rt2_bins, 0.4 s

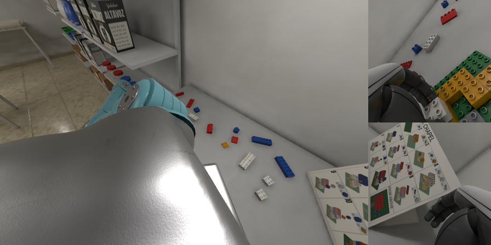R 469 -300 238, 0 0 -100, 96 29 0, 51, tips 15 14 124, 21 80 125, 4 79 125. L 12 646 49, 2 -1 -100, -99 -13 -1, 26, tips 16 -27 124, 24 -67 125, 7 -68 125. Base. Head 78 49. Camera 91 77 584, 14 65 -75, 98 -21 0

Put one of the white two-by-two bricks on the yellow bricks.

0 128 128 128 128 128 128 119 128 128 128 128 128 128 128 128 128 128 128 123 128 128 128 227 129 121 124 127 133 127 128 132 126 128 128 128 128 128
